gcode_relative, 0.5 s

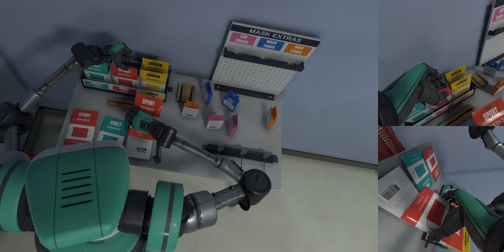R 436 -72 922, 64 -3 -77, 5 100 1, 96, tips 16 -13 123, 21 108 123, 4 109 123, -13 108 121, -28 102 104. L 593 21 1064, 3 -42 -91, -99 14 -10, 21, tips 15 -29 124, 21 -65 125, 4 -64 126, -13 -66 122, -28 -67 109. Base. Camera -65 -170 2043, 41 -7 -91, 12 -98 13

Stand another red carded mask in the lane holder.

T1 G91 G1 X26.0 Y52.1 Z31.2 A-1.0 B-19.3 C0.7 S91.1
T1 M100 (thumb) -1.7 -0.1 0.0
T2 G91 G1 X-45.4 Y-20.2 Z19.8 A0.1 B10.1 C-0.8 S20.4
